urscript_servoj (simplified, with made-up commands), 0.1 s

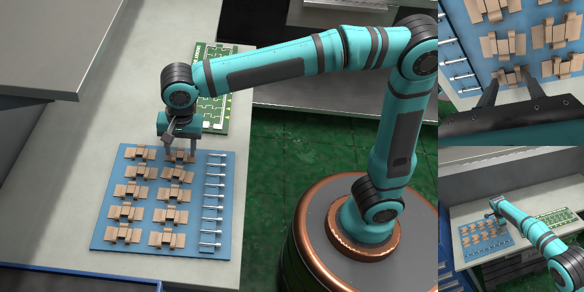R joints -3 5 99 0 76 99, 701 33 34, 0 0 -100, 99 -11 0, 54. Camera 684 813 896, -7 -68 -73, -100 6 5
servoj([-0.0528, 0.0833, 1.7308, -0.0053, 1.3221, 1.7336])
rq_move(129)

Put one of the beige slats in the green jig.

servoj([-0.0534, 0.0847, 1.7414, -0.0058, 1.3099, 1.7341])
